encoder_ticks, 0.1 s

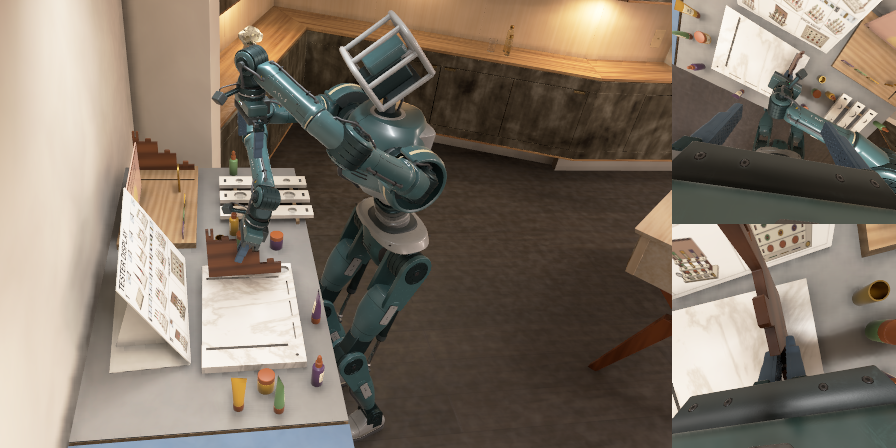R joints 98 -4 -114 82 82 -71 103, 485 65 79, 33 -9 -94, -25 -97 0, 8. L joints 124 15 -86 64 116 -115 56, 466 82 452, 0 0 -100, 0 -100 0, 110. Torso joints 437. Base. Camera 906 1378 1188, -39 -72 -58, -90 41 10
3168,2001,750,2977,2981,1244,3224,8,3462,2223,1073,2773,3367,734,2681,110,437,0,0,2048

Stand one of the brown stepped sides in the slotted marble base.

3169,2003,751,2973,2979,1245,3226,0,3462,2223,1073,2773,3367,734,2682,110,437,0,0,2048
